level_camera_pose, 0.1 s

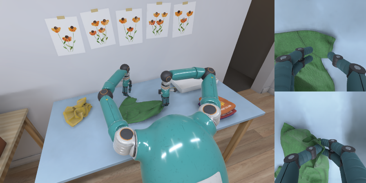R 152 720 788, -1 100 1, 16 1 -99, 0, tips 0 -4 141, 12 7 145, -12 6 145. L -123 750 974, 1 100 1, 42 -1 91, 33, tips 0 25 145, 12 -24 146, -12 -25 147. Base. Camera 843, -4 60 80, 100 6 0
R538680447499600501516501401000t500500500i500500500m500500500 L469687494501600501542499591033t500500500i500500500m500500500 B500500500

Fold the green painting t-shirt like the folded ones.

R538679447t500522486i500478489m500480490 L469687494501600501542499591032t500501500i500499500m500501500
